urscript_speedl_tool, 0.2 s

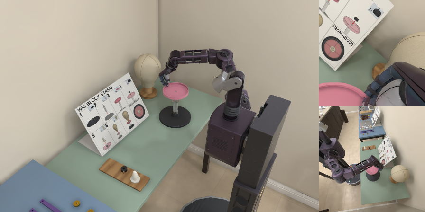R 40 1076 1496, 21 97 -15, -80 26 54, 0, tips 13 33 104, 18 44 105, 4 43 106, -11 39 102, -23 40 91. Base. Camera 1288, 0 64 77, 100 0 0

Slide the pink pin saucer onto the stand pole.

speedl(in_tool([0.000, 0.000, 0.000, 0.00, 0.00, 0.00]), a=5)
rq_move(255)
set_thumb([0.000, 0.000, 0.000])
set_index([0.001, 0.005, 0.006])
set_middle([0.001, -0.005, -0.005])
set_ring([0.000, 0.000, 0.000])
set_little([0.000, 0.000, 0.000])
set_base([0.000, 0.000, 0.00])
